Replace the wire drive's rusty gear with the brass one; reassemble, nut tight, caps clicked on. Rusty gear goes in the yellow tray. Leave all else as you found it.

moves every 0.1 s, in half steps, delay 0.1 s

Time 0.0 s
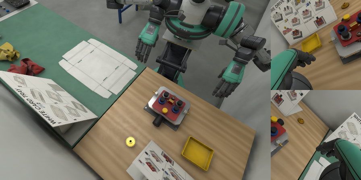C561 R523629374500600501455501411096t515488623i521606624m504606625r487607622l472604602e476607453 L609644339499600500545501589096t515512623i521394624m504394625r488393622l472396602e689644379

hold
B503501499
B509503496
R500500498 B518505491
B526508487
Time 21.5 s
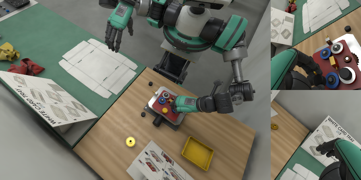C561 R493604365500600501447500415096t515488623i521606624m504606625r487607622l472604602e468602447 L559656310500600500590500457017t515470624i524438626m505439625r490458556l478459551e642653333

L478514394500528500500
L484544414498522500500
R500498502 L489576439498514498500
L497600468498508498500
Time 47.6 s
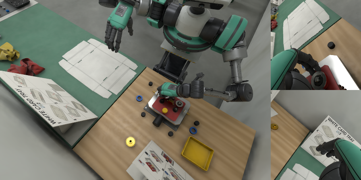C561 R493604365500600501447501415096t515488623i521606624m504606625r487607622l472604602e468601448 L549668336500600500580500440036t515479625i524429626m507429625r490460566l478460559e641655333

Lt501490498
Lt501490498i499506499m500506499r500500497
Lt500492499m500505499r500500497l500500498
L500490500l500500498
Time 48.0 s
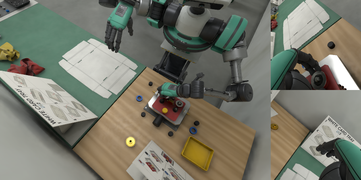C561 R493604365500600501447501415096t515488623i521606624m504606625r487607622l472604602e468601448 L549668336500600500580500440034t515478624i524429626m507429625r490460562l479460556e641655333

L500472500r500500497l501499498
L490454508t501492498r500499497l501499498
L470444523
L447452540t501491498r500499498l500500498
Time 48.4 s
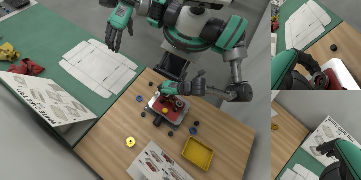C561 R493604365500600501447501415096t515488623i521606624m504606625r487607622l472604602e468601448 L548662337500600500580500440034t515479624i524430626m507430625r490459559l479459554e639653332

L426474555t501489498
L415498561t501488498i499506499m499505499r499499498l500499498
L415516563l500499499
L426538557t501488498r500499499
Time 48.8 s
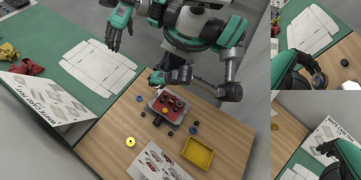C561 R493604365500600501447501415096t515488623i521606624m504606625r487607622l472604602e468601448 L533658348501600500580500440034t515478624i523429626m506430625r490458557l479459552e625651331

L441564547i500507498m500505498r500498499
L455588536
L469600525
L481596516
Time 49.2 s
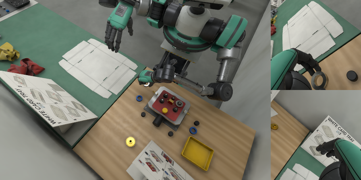C561 R493604365500600501447501415096t515488623i521606624m504606625r487607622l472604602e468601448 L521671356501600500580500440033t515478624i524430625m506430625r490457556l478458551e615655335

L491580508
L498558502t501494499i499503499m500502499
L502540502t500499500i499500500m500500501
L500522500t500501500i500499500m500499500
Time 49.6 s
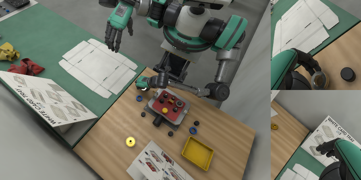C561 R493604365500600501447501415096t515488623i521606624m504606625r487607622l472604602e468601448 L519686358500600500580500440034t515479624i524429625m506429625r490457556l478458551e617662339

L500510500t500502500i500499500m500499500
Lt500502500i501498500m500498500
Lt500503500i500497500m500497500
Lt500506500i500495500m500493500r500502503l500501502
L502500500500498500500t500506500m500492500r500501503l500502505
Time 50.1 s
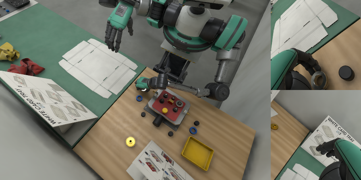C561 R493604365500600501447501415096t515488623i521606624m504606625r487607622l472604602e468601448 L519688358500600500580500440038t515480624i524427625m506428625r490457556l478458551e617663339

L502482500t500506500i500497500m500493500r500502506l500501504e500488492
L502458500500500500500i500498500
L507424494500502500500t500499500m501500500l500500502
L516402486500504500500m500502500r500500502
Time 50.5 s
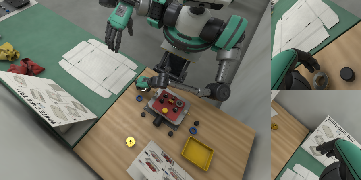C561 R493604365500600501447501415096t515488623i521606624m504606625r487607622l472604602e468601448 L520684358500600500581500441051t515487624i524423625m506420625r490459562l478460556e617661338

L528388476500506500500r500500502
L540392469500508500500t500499500m500502500r500500502l501500502
L558414457500512500500m500501500r500500502
L576440445502518500500r500500502
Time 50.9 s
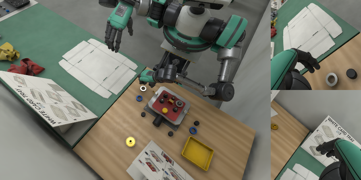C561 R493604365500600501447501415096t515488623i521606624m504606625r487607622l472604602e468601448 L525664354500600500578500438048t515485624i524422625m506422625r490459564l478460558e617653334

L590470434502520498500l500501501
L595488429500522498500r500501501
L597500428500522498500
L597500428502522498500
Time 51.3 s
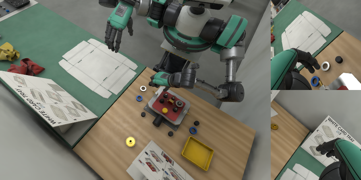C561 R493604365500600501447501415096t515488623i521606624m504606625r487607622l472604602e468601448 L541656342499600500570500428048t515485624i524422625m506422625r490460566l478461559e627650331

L597500428502520498500e563484497
L592502431500520498500e569470496
L569514449500516498500e555474499
L542524469
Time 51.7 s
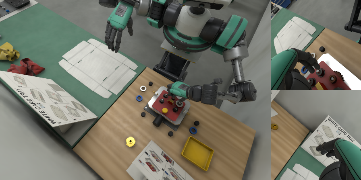C561 R493604365500600501447501415096t515488623i521606624m504606625r487607622l472604602e468601448 L561656328500600500559500419048t515485624i524422625m506422625r490460566l478461559e641647330

L517522486
L505510495500502500500
hold
hold
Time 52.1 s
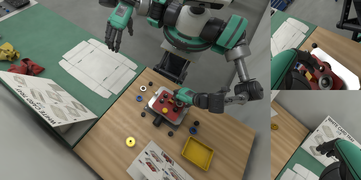C561 R493604365500600501447501415096t515488623i521606624m504606625r487607622l472604602e468601448 L566659323500600500555500417048t515485624i524422625m506422625r490460566l478461559e645646331

hold
L500518502
L500536502t500497500i500503500m500502500
L500544500t500495500i500505500m500505500
